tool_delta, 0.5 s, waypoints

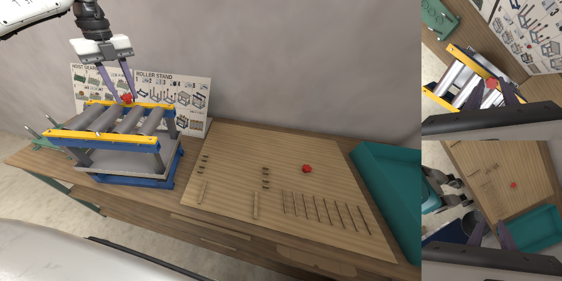R 411 188 128, 0 100 0, 78 0 62, 35. L -289 236 445, -1 100 1, 75 1 66, 43. Base. Head 15 45. Camera 531, 0 71 70, 100 0 0

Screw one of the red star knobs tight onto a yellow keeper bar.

R500501500500501501500 L500500500501499377500 B500500500
